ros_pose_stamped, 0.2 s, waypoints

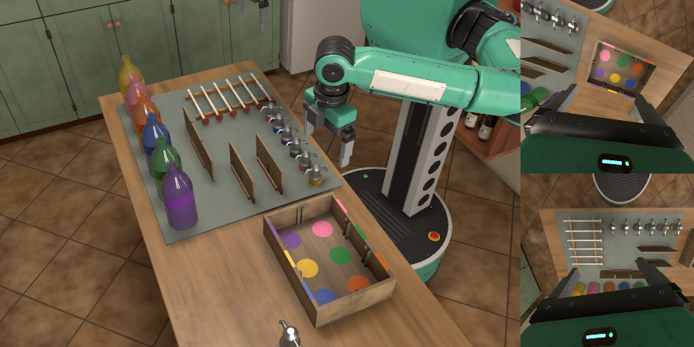R 495 -229 369, 0 0 -100, 0 100 0, 110. L 636 286 344, 0 0 -100, 0 100 0, 110. Base. Camera 1175 872 1055, -38 -59 -71, -84 55 -2
right_pose: {position: {x: 0.4947, y: -0.2294, z: 0.3687}, orientation: {x: 0.000, y: -1.000, z: 0.001, w: 0.002}}
right_gripper: {position: 0.1100}
left_pose: {position: {x: 0.6364, y: 0.2856, z: 0.3441}, orientation: {x: 0.000, y: -1.000, z: 0.001, w: 0.002}}
left_gripper: {position: 0.1100}
base: {forward: 0.0000, left: 0.0000, turn_left: 0.000}

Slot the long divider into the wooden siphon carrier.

right_pose: {position: {x: 0.4932, y: -0.2303, z: 0.3694}, orientation: {x: 0.000, y: -1.000, z: 0.000, w: 0.002}}
left_pose: {position: {x: 0.6350, y: 0.2848, z: 0.3454}, orientation: {x: 0.000, y: -1.000, z: 0.000, w: 0.001}}
base: {forward: 0.0352, left: 0.0284, turn_left: -0.090}
